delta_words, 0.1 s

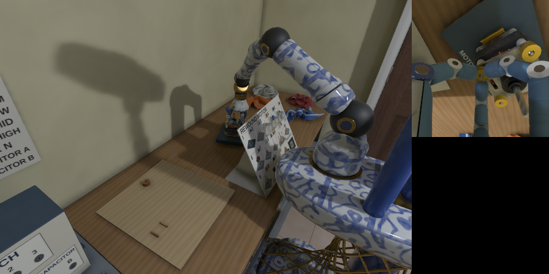R 170 583 1057, 0 100 0, -22 0 98, 14, tips 0 -13 132, 15 6 133, -13 9 133. Base. Camera 681, 0 53 85, 100 0 0

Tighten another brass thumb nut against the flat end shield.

R right 0 cw 2 close 14t500518485i469493475m523481474 B500500500
